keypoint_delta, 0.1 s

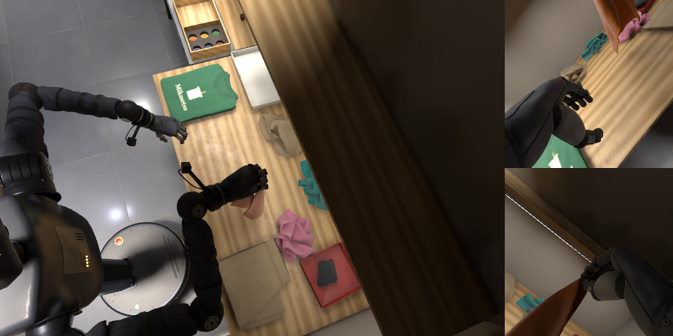R 71 813 249, 50 82 29, 70 -58 41, 0, tips 17 48 122, 22 59 127, 3 53 125, -12 49 122, -28 55 108. L -233 1103 476, 9 100 -1, -100 9 4, 50, tips 15 -14 124, 21 -79 125, 4 -79 125, -13 -79 122, -28 -81 110. Base. Camera 2136, 7 95 32, 100 -7 0

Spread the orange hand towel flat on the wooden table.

R477504515500499500500499500t501513494i498484494m501496498r500500500l500500500 L500500500496500500505499499t500500500i500500500m500500500r500501500l500500500 B500500500
